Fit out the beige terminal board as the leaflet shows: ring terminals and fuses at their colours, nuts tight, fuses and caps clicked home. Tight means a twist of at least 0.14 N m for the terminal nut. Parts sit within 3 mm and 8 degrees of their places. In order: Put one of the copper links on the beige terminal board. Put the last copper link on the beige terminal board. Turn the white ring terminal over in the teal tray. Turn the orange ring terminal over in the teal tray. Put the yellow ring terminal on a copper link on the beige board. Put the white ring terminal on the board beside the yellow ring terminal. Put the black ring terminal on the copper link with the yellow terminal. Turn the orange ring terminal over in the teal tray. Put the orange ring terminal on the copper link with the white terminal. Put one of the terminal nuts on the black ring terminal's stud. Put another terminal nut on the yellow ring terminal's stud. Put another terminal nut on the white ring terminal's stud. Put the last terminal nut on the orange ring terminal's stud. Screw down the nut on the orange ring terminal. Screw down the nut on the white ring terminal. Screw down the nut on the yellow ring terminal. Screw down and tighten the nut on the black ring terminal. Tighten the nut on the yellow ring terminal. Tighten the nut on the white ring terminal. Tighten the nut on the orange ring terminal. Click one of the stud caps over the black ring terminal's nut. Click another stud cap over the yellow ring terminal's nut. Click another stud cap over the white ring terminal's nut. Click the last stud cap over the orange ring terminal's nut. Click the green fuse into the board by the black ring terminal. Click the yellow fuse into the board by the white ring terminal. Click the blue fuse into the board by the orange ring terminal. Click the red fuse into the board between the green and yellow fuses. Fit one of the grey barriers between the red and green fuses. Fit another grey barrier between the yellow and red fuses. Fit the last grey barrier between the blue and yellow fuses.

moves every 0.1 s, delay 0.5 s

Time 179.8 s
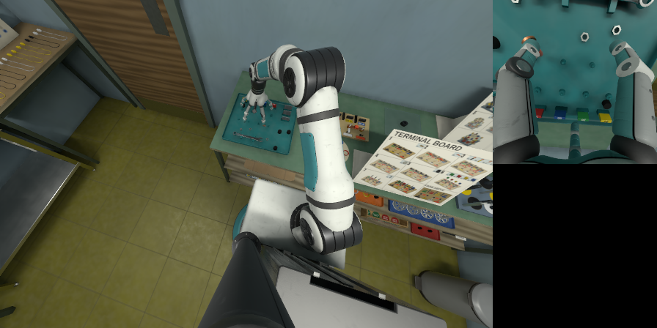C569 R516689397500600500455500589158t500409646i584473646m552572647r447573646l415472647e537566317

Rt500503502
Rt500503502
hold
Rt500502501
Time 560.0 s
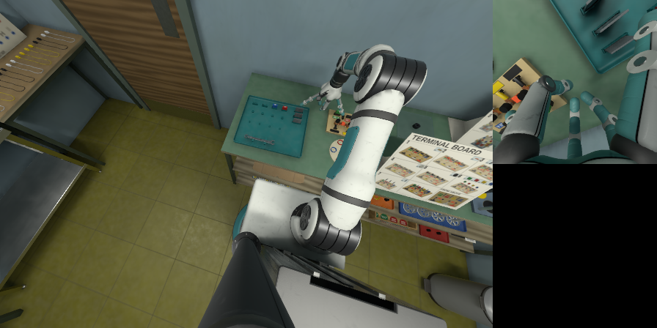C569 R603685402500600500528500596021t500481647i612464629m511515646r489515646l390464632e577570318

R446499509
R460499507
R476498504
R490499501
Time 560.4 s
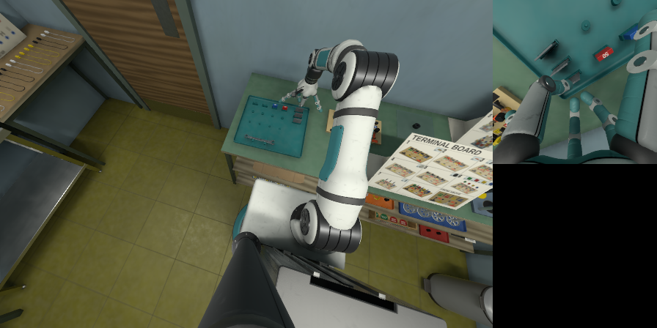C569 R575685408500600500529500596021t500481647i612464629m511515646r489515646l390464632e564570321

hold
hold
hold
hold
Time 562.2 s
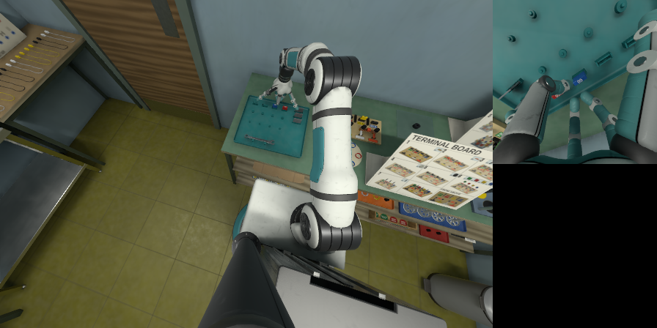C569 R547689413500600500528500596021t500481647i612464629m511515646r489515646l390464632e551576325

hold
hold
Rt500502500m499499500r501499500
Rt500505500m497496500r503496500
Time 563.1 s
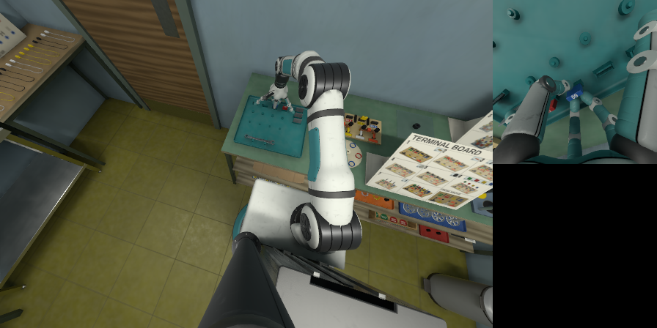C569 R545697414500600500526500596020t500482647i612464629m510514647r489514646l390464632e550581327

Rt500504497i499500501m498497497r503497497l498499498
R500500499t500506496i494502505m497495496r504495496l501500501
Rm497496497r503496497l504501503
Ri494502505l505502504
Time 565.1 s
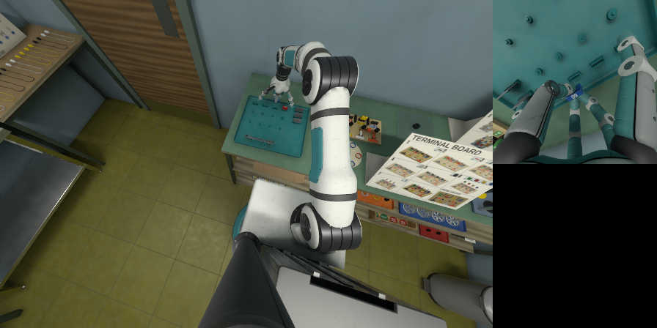C569 R545686414500600500526500596008t500488646i594470643m507510646r493510646l406470643e550575324

R556489487
R561490486501501499500
R561493486
R561495486
R561498486
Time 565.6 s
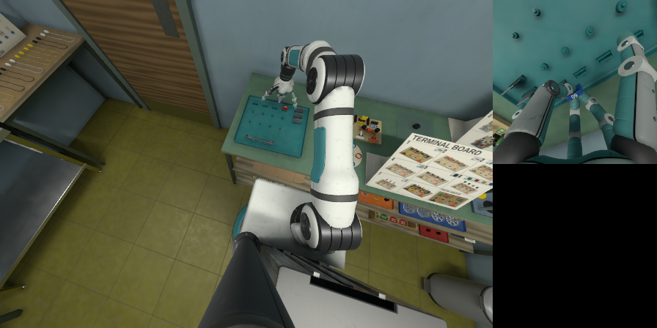C569 R552685413500600500526500596008t500488646i594470643m507510646r493510646l407470643e554573323

R561498486
R561499486500501499500
R562499486
R562499486501501499500
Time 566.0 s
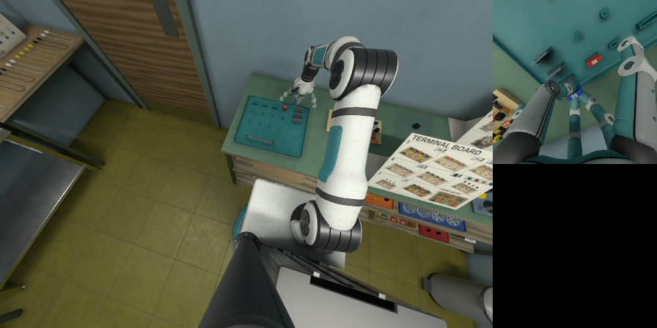C569 R576682407500600501527499596008t500488646i594470643m507510646r493510646l407470643e565567319

R561499485
R561499486
R561499486500501500500
R561499486
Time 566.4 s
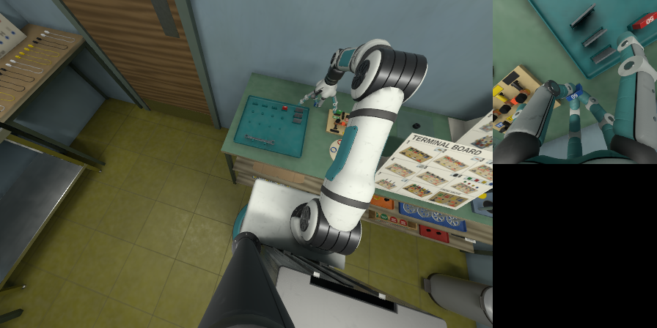C569 R602681402501600501528499596008t500488646i594470643m507510646r493510646l407470643e576567316

R561499486501501499500
R561499486
R561499486
R559500486
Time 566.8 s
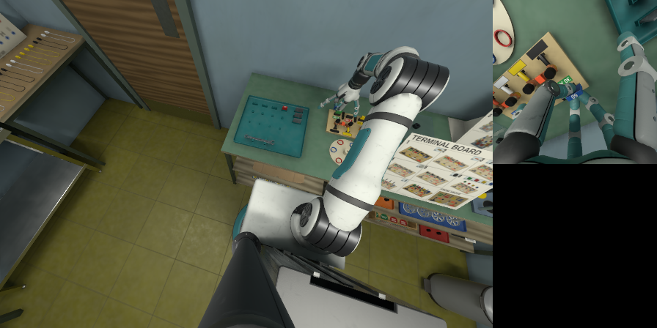C569 R629681396501600502528498596008t500488646i594470643m507510646r493510646l407470643e588570314

R553500487501501499500
R545500489
R536503492
R522513495
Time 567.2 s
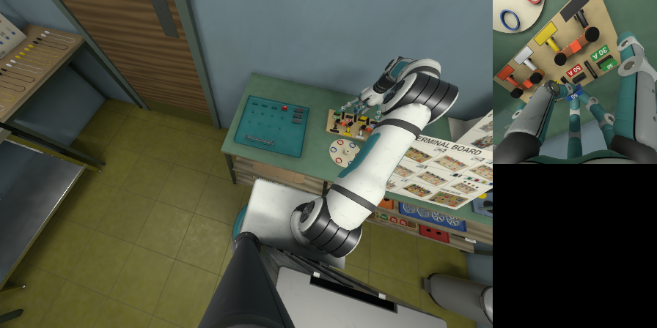C569 R655681390501600502530497595008t500488646i594470643m507510646r493510646l407470643e601579312

R509518497
hold
R499501499
hold
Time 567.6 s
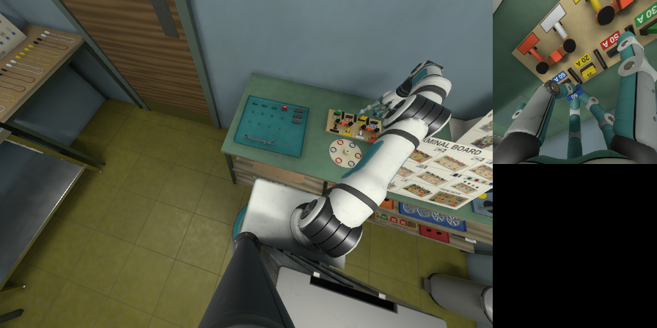C569 R678681385501600503530497595008t500488646i594470643m507510646r493510646l407470643e611593309

hold
hold
hold
R498499499
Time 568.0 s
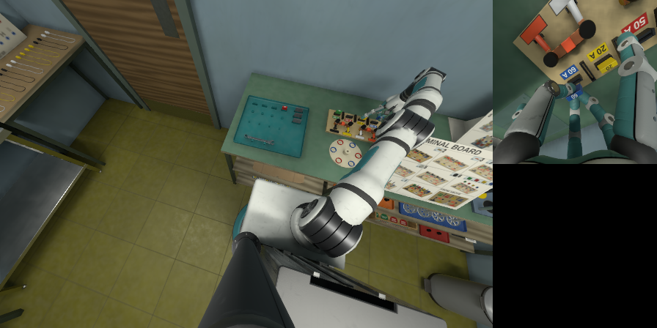C569 R685687384501600503530497595008t500488646i594470643m507510646r493510646l407470643e615604309

R497499500
hold
R499499499
hold
hold
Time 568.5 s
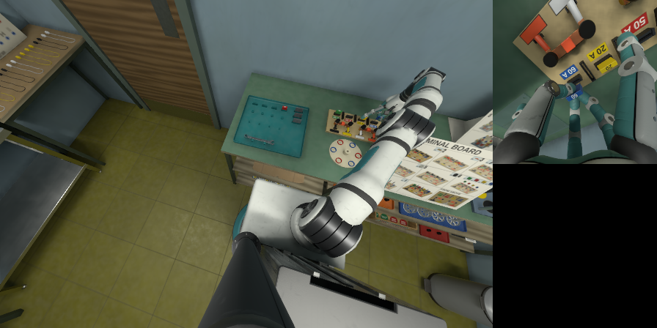C569 R685687384502600503530497595008t500488646i594470643m507510646r493510646l407470643e615604309

R500503498503499500500
R501507497506498500500
R502507496505498500500
R500505498
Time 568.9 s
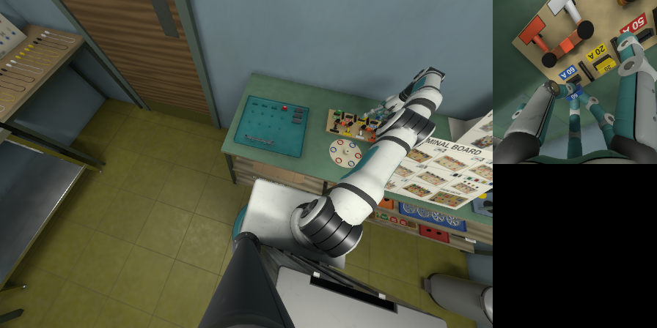C569 R684687384502600503530496595008t500488646i594470643m507510646r493510646l407470643e614604309

R499503499
R499502500
R500502500
R500502501
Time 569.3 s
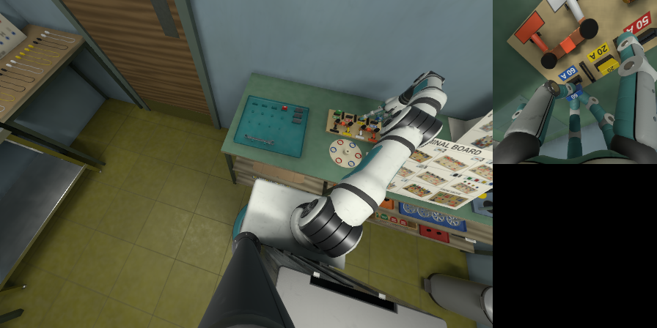C569 R685689384502600508529492595008t500488646i594470643m507510646r493510646l407470643e615600308

hold
hold
hold
Rt500508495i501499499m495494496r503494496l499500499
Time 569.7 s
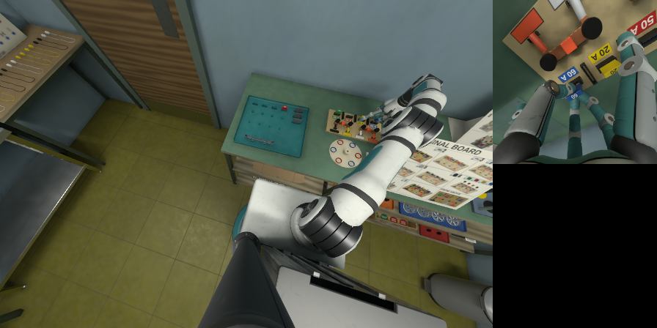C569 R685691384502600509528491596008t500488646i594470643m507510646r493510646l407470643e615600308

Rt500517489i503499499m490487490r508487491l497499498
R499503499t500526481i501499499m485480483r514480484l498499499
R499505499t500528478i498501501m484478480r515478481l501500501
R499507499m485478481l504501502
R499509500i496501502l505502503
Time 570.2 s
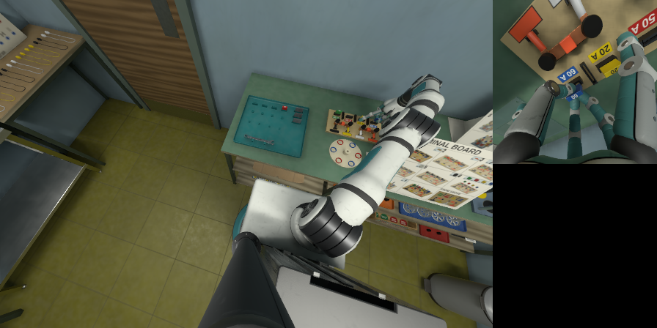C569 R685692384502600509528491596008t500489646i594470643m507510646r493510646l407470643e615602308

R499510499i496501502
R498512499l503501501
hold
hold
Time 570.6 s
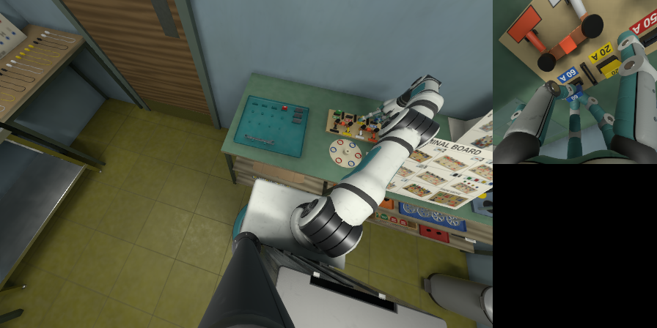C569 R685693384502600509528491596005t500490645i594470643m505509646r493509646l405469642e616603308

R499507498i499500501r515478481
hold
hold
R499504498
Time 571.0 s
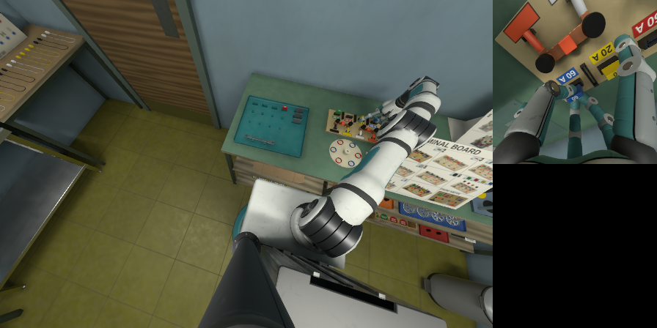C569 R686695385502600509528491595005t500491645i591471644m505509646r494509646l410471645e616604309

R499501499
R499499499
R499497498
R499497498
R499497499
hold
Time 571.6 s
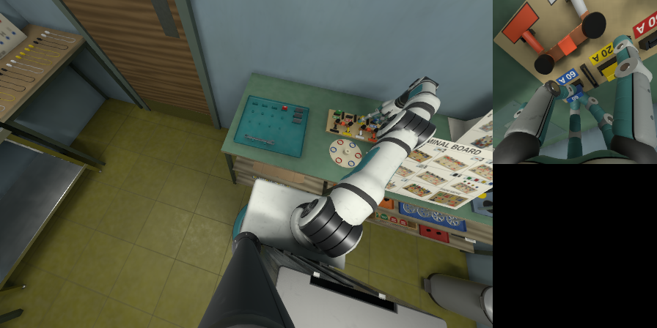C569 R686695385502600509528491596005t500491645i590471645m505509646r494509646l411471645e616605309

hold
Rt500514491m492488492r508488492
Rt500500499m500499500r500499500
Rt500499500m500501500r500501500
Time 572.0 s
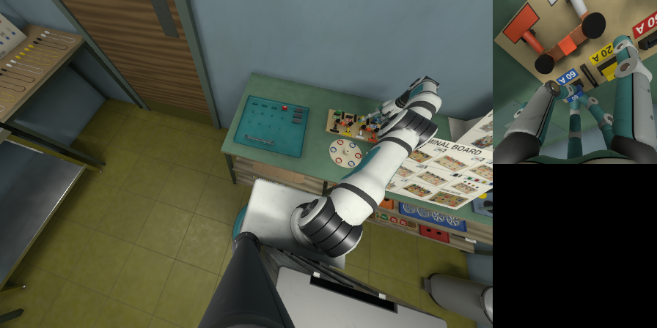C569 R685694384501600509528491596005t500491645i590471645m505509646r494509646l411471645e615604308

Rm500500499r500500499
Rt500500499m500500499r500500499
Rt500500499i502500499m501501499r500500499l498499499
Rt500497499i503499499m502503499r498502499l497499499
Rm502502500
Rt500498500r498502500
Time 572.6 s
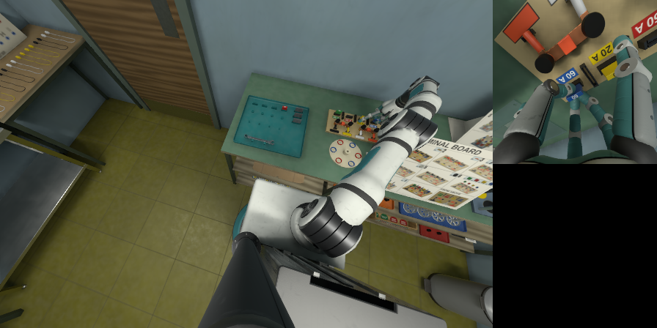C569 R685694384502600509528491596010t500488646i590471645m507511647r492511647l411471645e615604308

Rt500499501i506498496l494498497
Rt500498502i512496491l488496492
Ri513496491m501500500l487496492
Rt500498501i512496491l488496491
Ri509497493l491497493
Ri507498494m501501500r499501501l493498494
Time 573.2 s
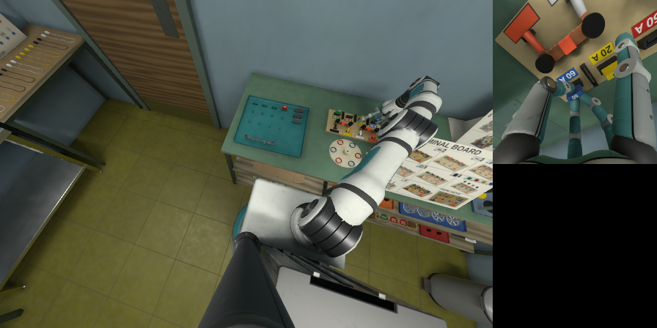C569 R685694384502600509528491596015t500485645i593470644m509514646r491513646l408470643e615604308

R497493499t500499500
R492482500t500499500
R480477503499500499500
R462483507
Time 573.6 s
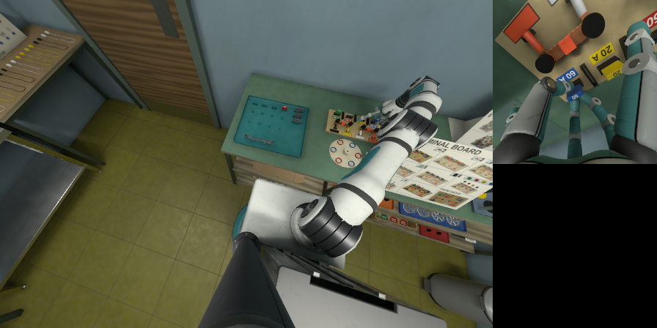C569 R685694384502600509528491596017t500483646i606466635m509514646r490514646l395466635e615604308

R448490510498500498500
R440492511498500498500
R435493512498500498500
R433495512498500498500
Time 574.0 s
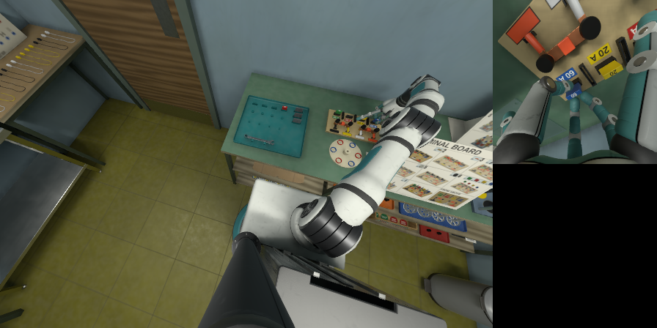C569 R684691384501600509528491595019t500482647i612464630m510514646r490514647l388464630e615600308

R433498512498500498500
R433499512498500498500
R433499513498500499500
R434499513498500499500
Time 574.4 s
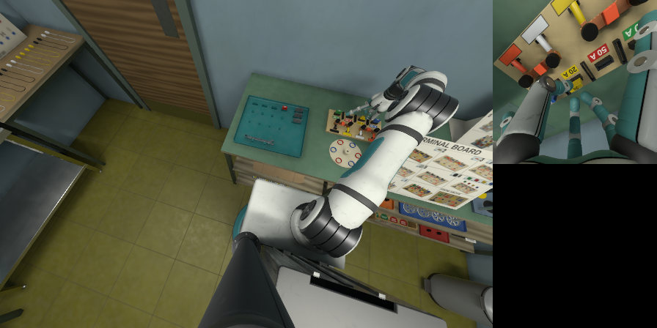C569 R664686389504600507528492596020t500482647i612464630m510514646r490514647l388464630e604582310

R434499512498500498500
R434499512498500498500
R434499512498500499500
R434499512498500499500
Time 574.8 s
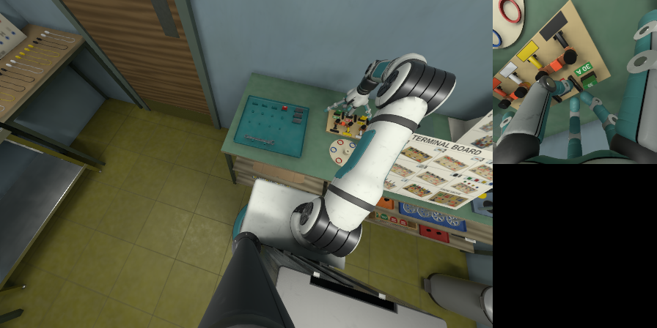C569 R636685394508600504528494596020t500482647i612464630m510514646r490514647l388464630e590571313

R434499512498500498500
R435499512498500498500
R440499511498500499500
R452499509498500500500
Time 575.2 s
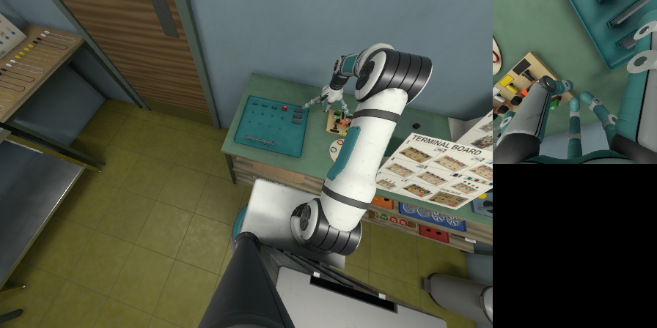C569 R607685400511599501528496596020t500482647i612464630m510514646r490514647l388464630e576567317

R467499505499500500500
R484499502
hold
R501499499
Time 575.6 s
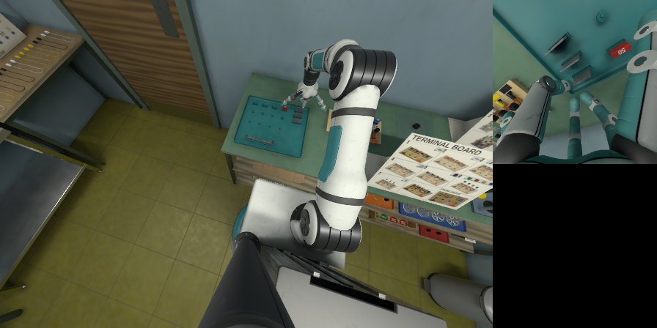C569 R579685406514599498528498596020t500482647i612464630m510514646r490514647l388464630e562569321

hold
hold
hold
R502499498
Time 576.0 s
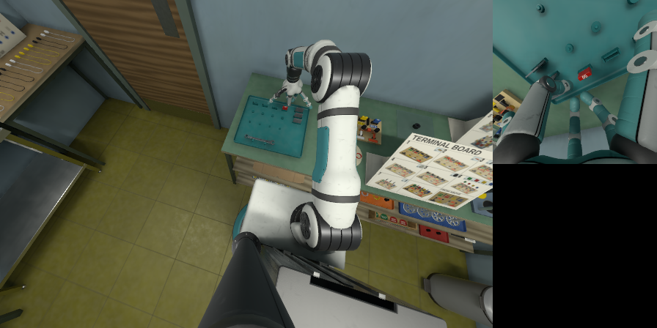C569 R563685409515599496528500596020t500482647i612464630m510514646r490514647l388464630e554572323

R503499498
hold
hold
R499500499
R495508501500499500500
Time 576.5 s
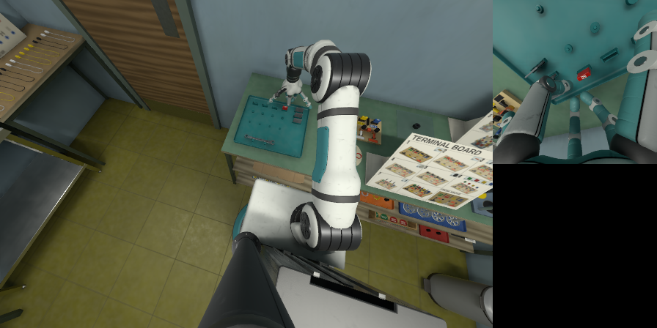C569 R563685409515599496528500596020t500482647i612464630m510514646r490514647l388464630e554572323

R491517503
R490522503500499500500
R491521502500499500500
R495516500
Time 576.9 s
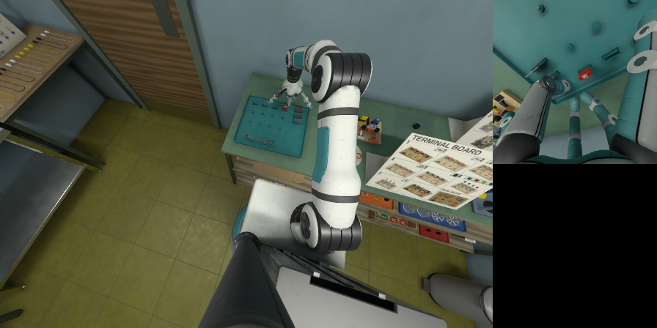C569 R564685409515599496528500596020t500482647i612464630m510514646r490514647l388464630e555572323

R499510499
R501504499
hold
hold
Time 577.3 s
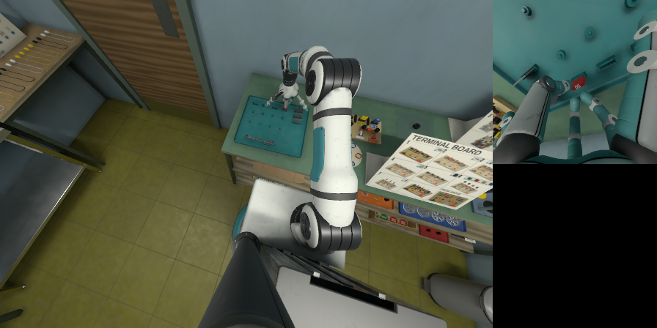C569 R560693410515599496527500596020t500482647i612464630m510514646r490514647l388464630e553576325

hold
Rt500504500m499498500r502497500
Rt500505500m498496500r503496500
Rt500505500r503496500
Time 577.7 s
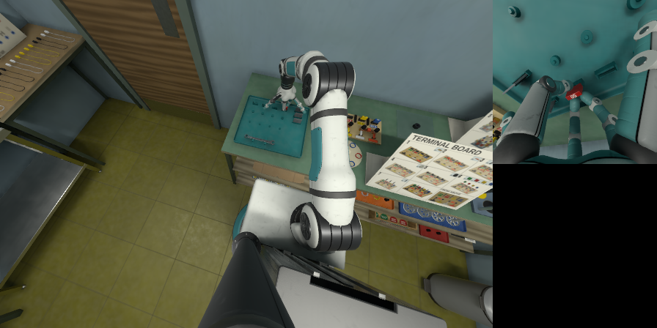C569 R559697410515599496526500596020t500482647i612464630m510514646r490514647l388464630e552580327

Rt500505500m497496500r503495500
Rt500505500m497496500r503495500
Rt500500499m497496500r502497500
Rt500503498m499498499r502497498
Rt500507496i496501504m497497497r504495496l503501503
Ri494502505l506502505
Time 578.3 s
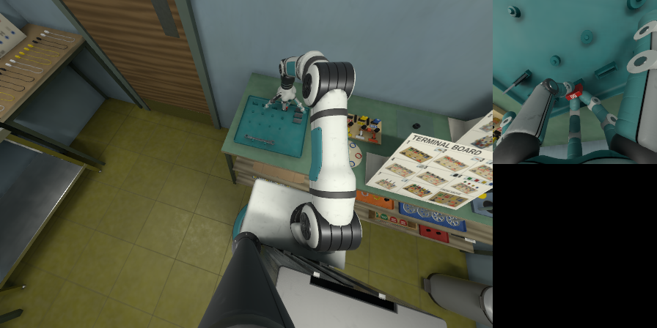C569 R559697410515599496526500596012t500486647i612464630m509512646r492511647l388464630e552580327

Ri494502505m497496497
Ri494502505r503495497l506502505
Ri494502505l506502505
Ri494502505l506502504
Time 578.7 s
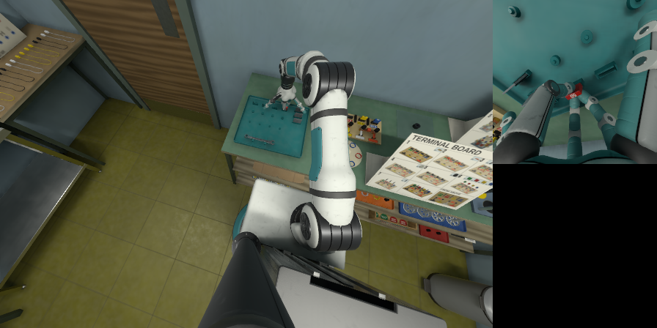C569 R559697410515599496526500596009t500487647i612464630m507510647r493509648l388464630e552580327

R501496499i495502504l506502504
R501492499i498501501l506502504
R500487499i501500499l506502504
R500483499i501500499l506502503
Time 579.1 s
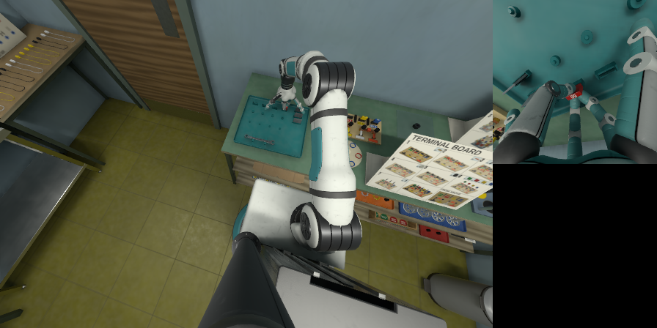C569 R559697410515599496526500596008t500489647i606466635m507510647r493509647l394466635e552580327

R500480499i497501501
R501479499
R501483499i495501503r503494496
Ri496501503
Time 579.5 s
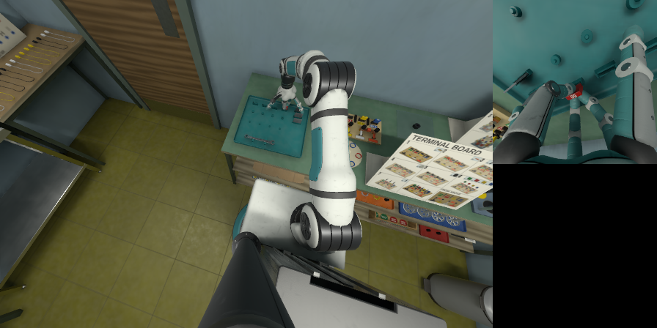C569 R559696410515599496526500596008t500489647i600468640m507510647r493509647l401468640e552579326

hold
hold
Ri500500499
R509496497
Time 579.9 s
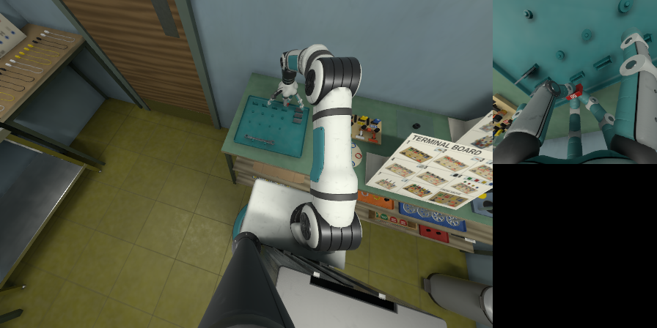C569 R559688410515599496526500596008t500489647i598469640m507510647r493509647l407470643e552575324

R525492494i500500499r503495497
R542488492
R555487491
R562490489499501500500
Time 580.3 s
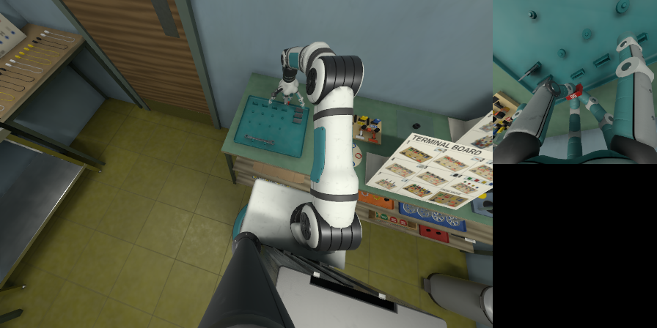C569 R559686410515599496526500596008t500488647i594470643m507510646r493509647l407470643e553574324

R564494488
R564498488
R564499488
R564499489500501499500
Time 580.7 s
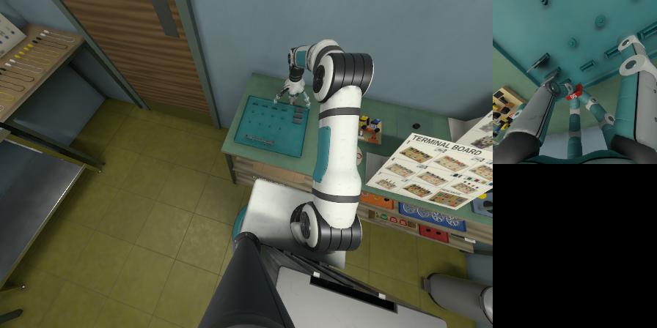C569 R569684409515599496526500596008t500488647i594470642m507510646r493509647l407470643e557571322

R564499489
R564499488
R565498488
R564499488499501500500
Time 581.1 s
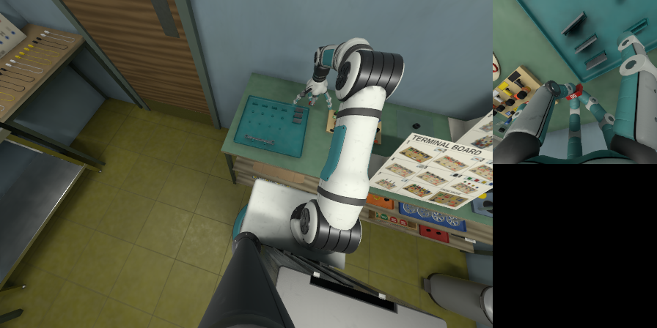C569 R596681404515599495527501596008t500488647i594470642m507510646r493509647l407470643e569569320

R562499489
R549505491
R528515494i499500501m498495497
R511517497
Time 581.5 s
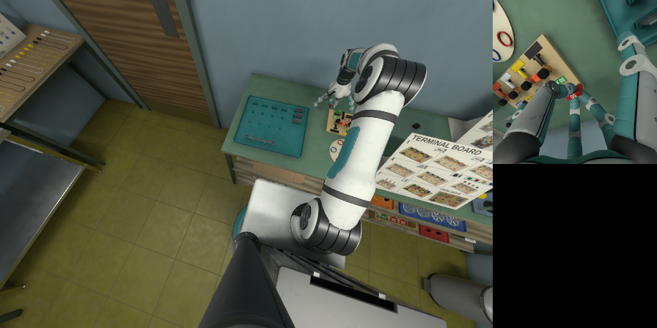C569 R623681400515599495528501596008t500488647i594470642m507510646r493509647l407470643e582572318

R502509499
hold
R499498499500500499500
hold
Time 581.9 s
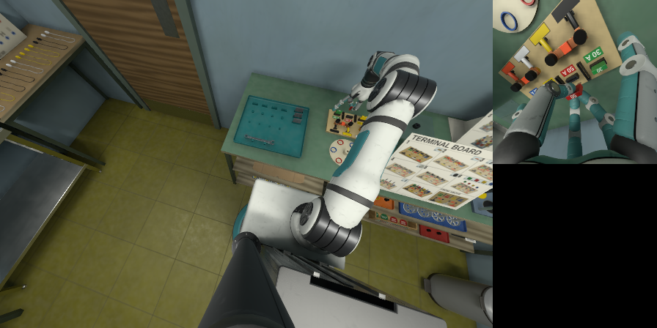C569 R648682395514599493529502596008t500488647i594470642m507510646r493509647l407470643e594581317

hold
hold
hold
R499499500
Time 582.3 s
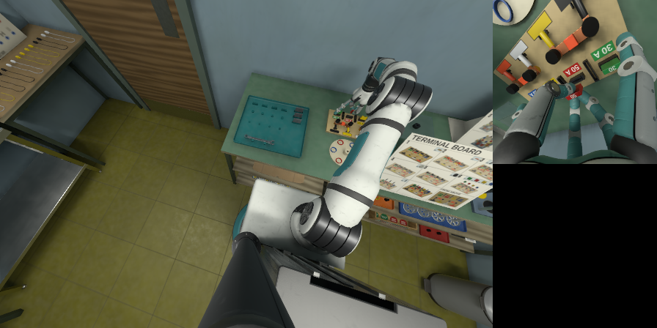C569 R651687395515599493529502596007t500488647i593470643m507509646r493509647l407470643e596584317

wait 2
R499499499
hold
R500500499
R501504499
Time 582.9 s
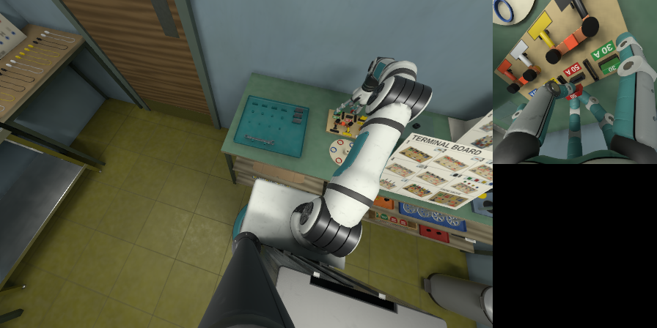C569 R651687395516599493529502596007t500488647i593470643m507509646r493509647l407470643e595584318

R502509498499501499500
R501509498
R500506499
R500503499
R500503499r502494498
R500502499
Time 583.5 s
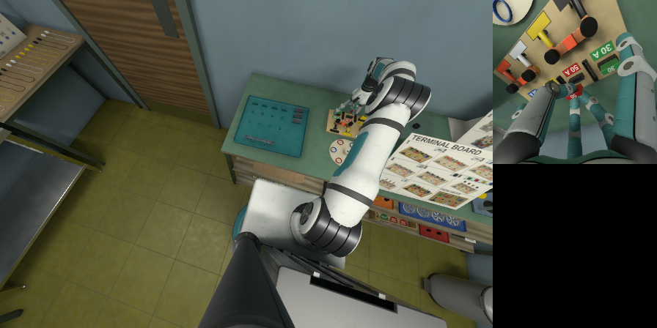C569 R651687395515599493529502596007t500488647i593470643m507509646r493509647l407470643e595585318

R500502499
hold
hold
hold
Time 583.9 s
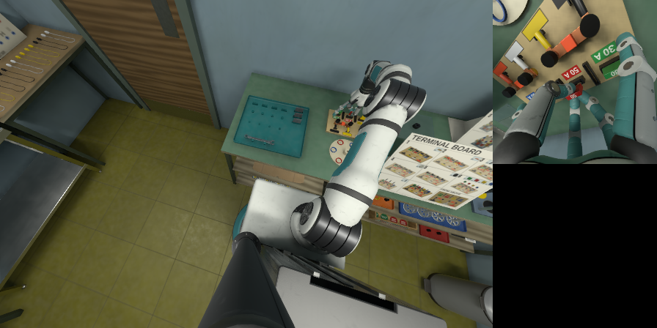C569 R651691395516598492530503595007t500488647i593470643m507509646r493509647l407470643e596587319

Rt500514492i503499498m495491495r506489493l497499499
Rt500523484m489484488r512482486
R499504499t500530476i501500500m485478482r516476479l499500500
R499506499i497501502l503501502
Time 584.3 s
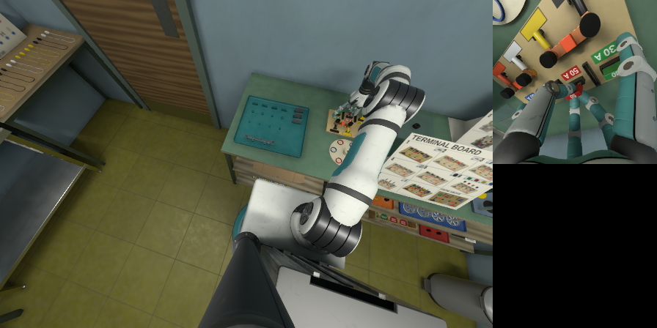C569 R652692395516598492530503595007t500488647i593470643m507509646r493509648l407470643e596588319

R500508498i495502502l504501502
R499510498i496501502m487479482l504501502
R499511498t500528478i497501501
R499512498l503501501
R499512498
